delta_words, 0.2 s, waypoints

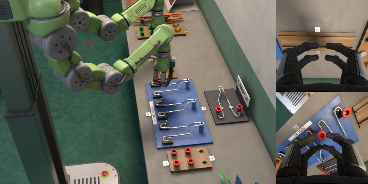R 67 1075 1324, 0 100 0, 49 0 87, 19, tips 19 -17 146, 18 18 146, -18 7 142, -18 -7 142. L 56 1071 1667, 0 100 0, -10 0 100, 16, tips 19 16 130, 18 -16 131, -18 -16 131, -18 16 131. Base. Camera 1179, -3 65 76, 100 4 0

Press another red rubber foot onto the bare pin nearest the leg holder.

R right 1 down 15 near 1 close 14t500508497i500489497m500500500r500500500 L right 0t500501500i500500500m500500500r500500500 B500500500
